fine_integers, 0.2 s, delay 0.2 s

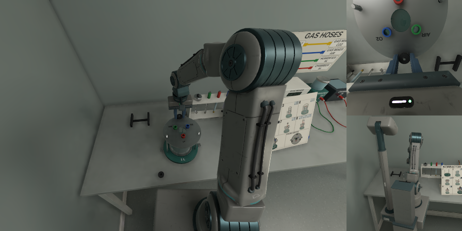R 498 121 183, 0 -1 -100, -13 99 -1, 29. Base. Camera 2 151 734, 67 0 -74, 1 -100 0
49795,12101,18297,2020,-31340,99,2851,0,0,0

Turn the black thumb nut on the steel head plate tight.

49898,12044,18579,-11932,-29122,63,2068,13,0,-2
